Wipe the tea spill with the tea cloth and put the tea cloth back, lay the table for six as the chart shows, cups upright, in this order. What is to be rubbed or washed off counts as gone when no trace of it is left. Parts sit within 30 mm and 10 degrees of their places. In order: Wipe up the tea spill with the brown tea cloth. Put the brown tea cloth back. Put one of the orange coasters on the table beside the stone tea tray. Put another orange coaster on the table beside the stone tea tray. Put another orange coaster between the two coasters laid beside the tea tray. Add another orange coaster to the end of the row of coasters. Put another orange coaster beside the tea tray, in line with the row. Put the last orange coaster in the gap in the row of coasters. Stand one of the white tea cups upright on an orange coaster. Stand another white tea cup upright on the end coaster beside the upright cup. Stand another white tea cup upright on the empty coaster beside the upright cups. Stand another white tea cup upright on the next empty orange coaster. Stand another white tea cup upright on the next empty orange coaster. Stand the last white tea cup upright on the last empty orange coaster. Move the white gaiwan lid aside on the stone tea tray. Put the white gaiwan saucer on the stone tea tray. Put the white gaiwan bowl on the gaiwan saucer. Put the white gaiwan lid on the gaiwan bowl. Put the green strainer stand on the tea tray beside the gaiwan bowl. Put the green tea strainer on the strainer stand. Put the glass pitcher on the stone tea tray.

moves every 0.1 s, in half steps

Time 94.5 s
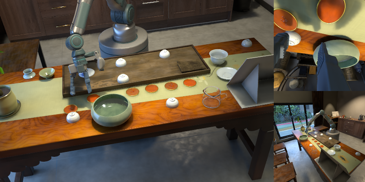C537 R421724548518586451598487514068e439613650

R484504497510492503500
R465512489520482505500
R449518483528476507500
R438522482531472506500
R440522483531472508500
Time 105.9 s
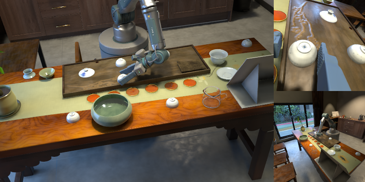C537 R459735601415550518519496598079e494625639

R500498500500500500500
R498498504
hold
hold
hold
R500496502
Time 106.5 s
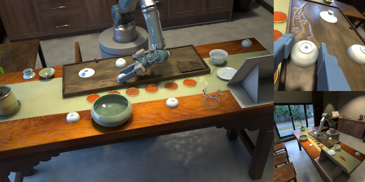C537 R459734601415550518519498598058e494624639

R500490502
R498476502
R498462502
R500462502
R500472502
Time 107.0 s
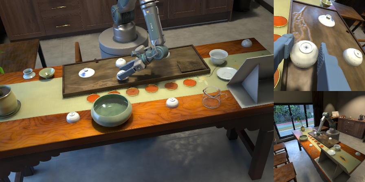C537 R459728601415550518519496598058e492621642

R500486502
hold
hold
hold
R504488502500500498500
R510478501499500494500
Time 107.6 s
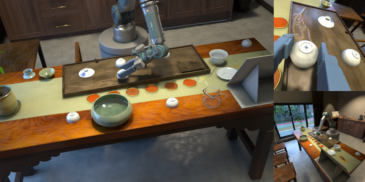C537 R460726601416551518519496598058e492620643

R532470499498498484500
R554470496497498472500
R584482495496498458500
R604494494495498448500
R620504491493496442500
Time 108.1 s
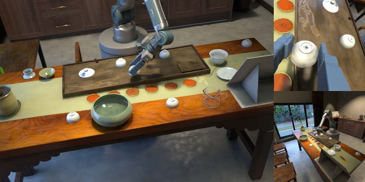C537 R478722599435574514515494599058e491612652

R626504489493496438500
R628504489493496436500
R624502491493498436500
R624504491494498438500
R624502490494498438500
